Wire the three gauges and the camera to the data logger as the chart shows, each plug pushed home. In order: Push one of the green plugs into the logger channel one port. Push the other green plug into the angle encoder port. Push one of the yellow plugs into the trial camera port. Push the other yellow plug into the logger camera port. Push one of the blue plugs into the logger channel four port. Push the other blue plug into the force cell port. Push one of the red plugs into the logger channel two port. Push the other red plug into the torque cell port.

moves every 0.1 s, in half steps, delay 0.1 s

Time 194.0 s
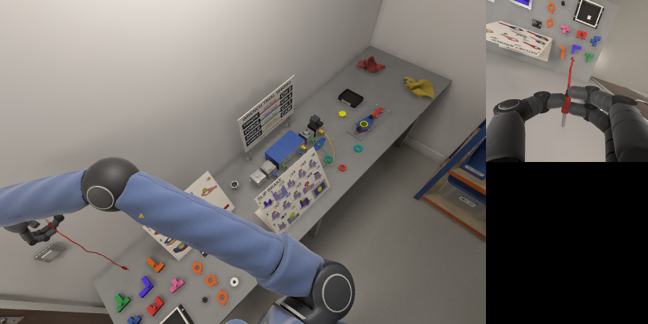C558 R297708322500600500447500415003t500486658i515511660m485513661e412618313

hold
hold
hold
hold
hold
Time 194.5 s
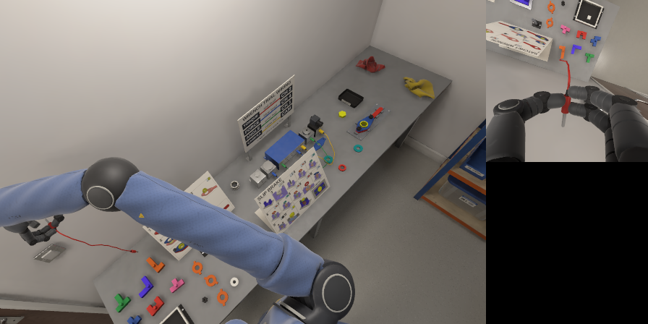C558 R297708322500600500447500415003t500486658i515511660m485513661e412618313

hold
hold
hold
hold
hold
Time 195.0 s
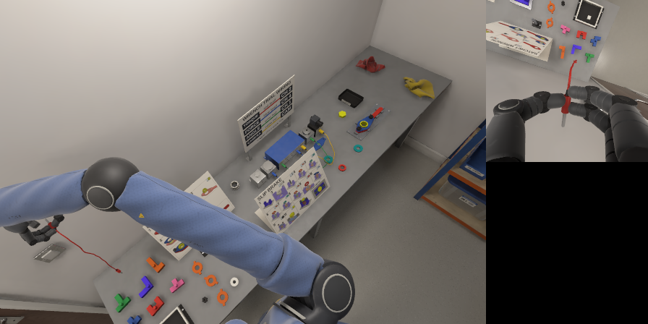C558 R297708322500600500447500415003t500486658i515511660m485513661e412618313

hold
hold
hold
hold
hold
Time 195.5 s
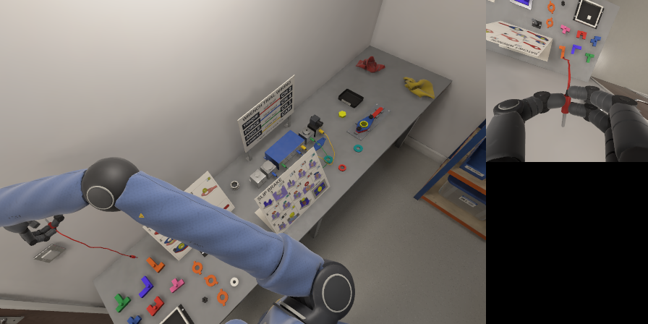C558 R297708322500600500447500415003t500486658i515511660m485513661e412618313

hold
hold
hold
hold
hold
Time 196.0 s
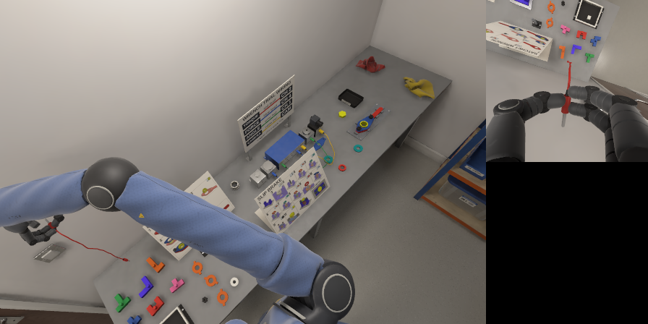C558 R297708322500600500447500415003t500486658i515511660m485513661e412618313

hold
hold
hold
hold
hold
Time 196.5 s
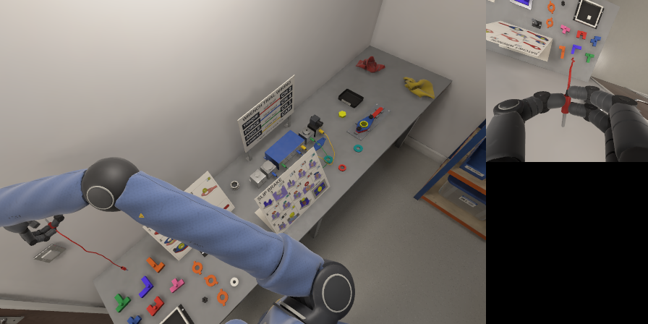C558 R297708322500600500447500415003t500486658i515511660m485513661e412618313

hold
hold
hold
hold
hold
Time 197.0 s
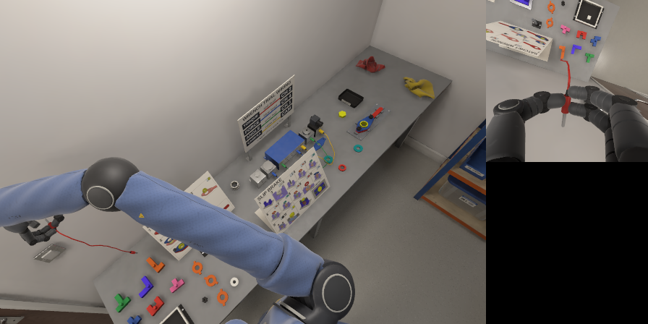C558 R297708322500600500447500415003t500486658i515511660m485513661e412618313

hold
hold
hold
hold
hold
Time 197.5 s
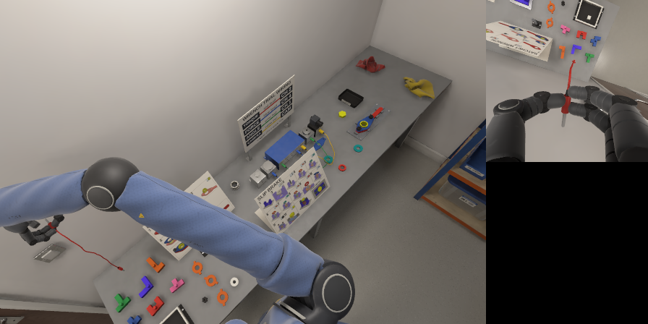C558 R297708322500600500447500415003t500486658i515511660m485513661e412618313

hold
hold
hold
hold
hold
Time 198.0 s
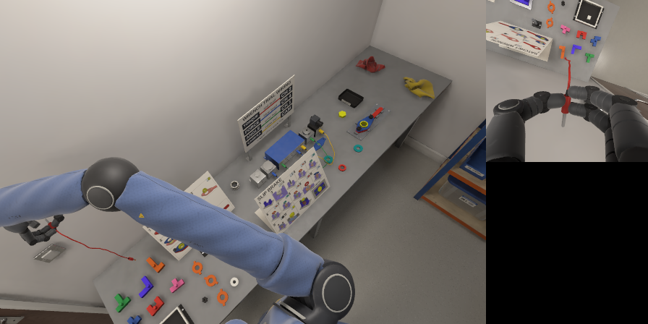C558 R297708322500600500447500415003t500486658i515511660m485513661e412618313

hold
hold
hold
hold
hold
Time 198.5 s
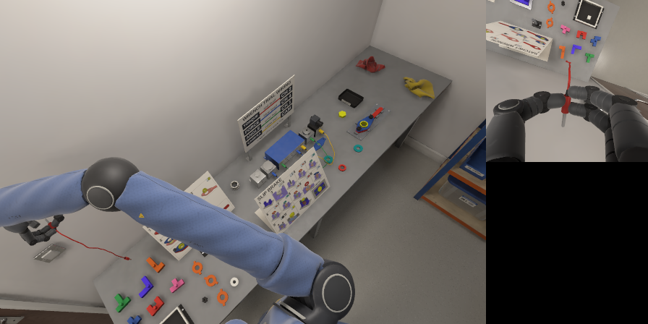C558 R297708322500600500447500415003t500486658i515511660m485513661e412618313

hold
hold
hold
hold
hold
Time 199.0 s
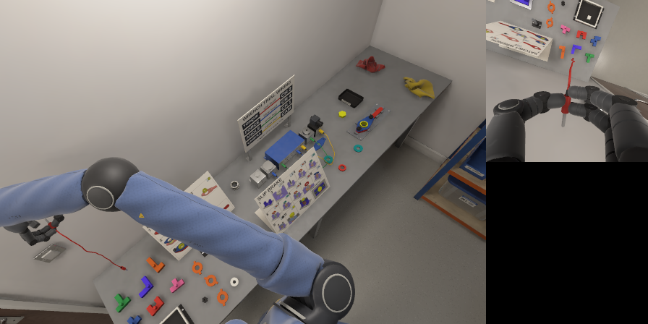C558 R297708322500600500447500415003t500486658i515511660m485513661e412618313

hold
hold
hold
hold
hold
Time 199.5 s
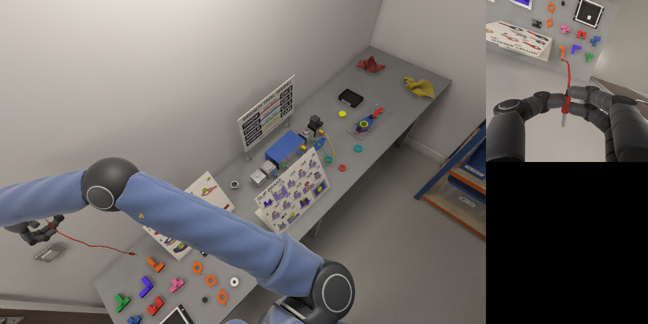C558 R297708322500600500447500415003t500486658i515511660m485513661e412618313

hold
hold
hold
hold
hold
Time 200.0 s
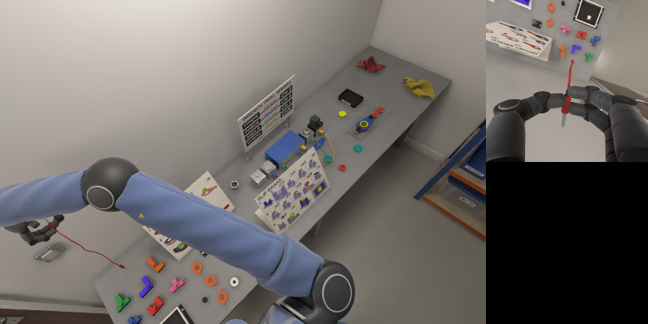C558 R297708322500600500447500415003t500486658i515511660m485513661e412618313

hold
R515496491500504500500
R531494483500510500500
R555488477500518500500e538472538
R577484472500526500500e556458549
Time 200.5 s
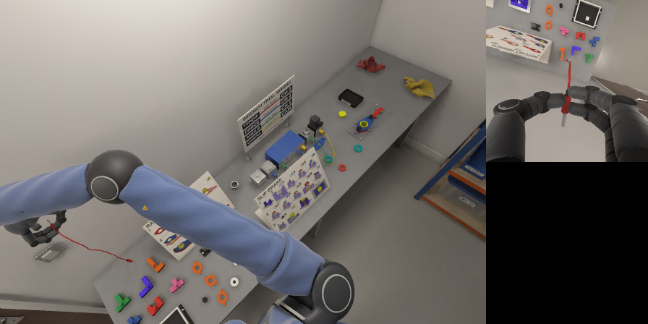C558 R302708320500600500442500419003t500486658i515511660m485513661e415616317

R595480474500532500500e566462566
R604480479498534500500e572462568
R608484490498534500500e579462563
R607486502499536498500e578474567
R607488510497534497500e575488572
